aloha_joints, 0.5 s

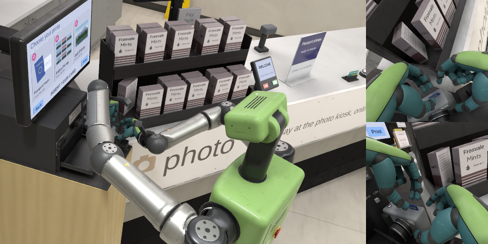R joints 78 35 -94 110 6 -89 155, 646 -119 62, 77 32 -55, 50 -84 21, 36, tips 15 11 125, 15 81 125, 6 44 75, -10 40 66, -21 39 59. L joints 96 0 -92 43 112 -59 -27, 678 -110 98, 0 0 -100, -39 92 0, 17, tips 15 -31 124, 23 -63 125, 6 -63 125, -10 -40 66, -21 -39 59. Camera -183 865 1069, 40 -71 -58, -80 -58 17
[1.676, -0.003, -1.613, 0.759, 1.948, -1.030, -0.477, 0.18, 0.015, -0.031, 0.124, 0.023, -0.063, 0.125, 0.006, -0.063, 0.125, -0.010, -0.040, 0.066, -0.021, -0.039, 0.059, 1.363, 0.619, -1.637, 1.927, 0.097, -1.561, 2.703, 0.38, 0.015, 0.011, 0.125, 0.015, 0.081, 0.125, 0.006, 0.044, 0.075, -0.010, 0.040, 0.066, -0.021, 0.039, 0.059]

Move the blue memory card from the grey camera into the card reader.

[1.649, 0.001, -1.619, 0.767, 1.937, -1.007, -0.481, 0.16, 0.015, -0.031, 0.124, 0.024, -0.063, 0.126, 0.006, -0.062, 0.125, -0.010, -0.040, 0.066, -0.021, -0.039, 0.060, 1.299, 0.572, -1.589, 1.828, 0.052, -1.513, 2.673, 0.31, 0.015, 0.013, 0.124, 0.015, 0.080, 0.126, 0.006, 0.044, 0.074, -0.010, 0.040, 0.066, -0.021, 0.039, 0.060]
